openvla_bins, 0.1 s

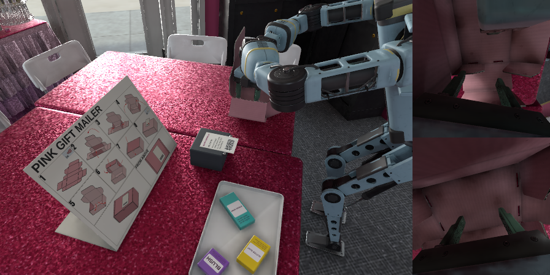R 232 -205 1189, 0 75 66, 30 -63 72, 76. L 164 -155 1068, 0 74 67, 82 38 -42, 68. Base. Camera 669, -1 -75 -66

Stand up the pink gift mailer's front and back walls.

137 116 123 128 128 128 133 128 128 128 128 128 128 159 128 128 128
